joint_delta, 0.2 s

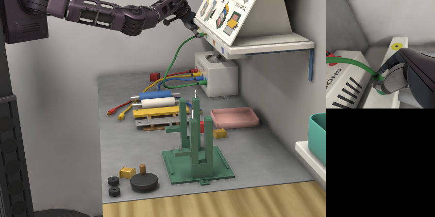R joints 67 27 -54 60 50 -54 -41, 715 -190 1027, 44 -40 -80, 60 80 -7, 5, tips 13 26 104, 13 50 105, 6 38 53, -9 36 47, -18 35 43. Torso joints 736. Base. Camera -583 -1791 1447, 53 78 -34, 81 -58 -5

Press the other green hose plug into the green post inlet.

R516491508449549512423495t507532484i507470484m500500501r500499500l500500500 B500500500
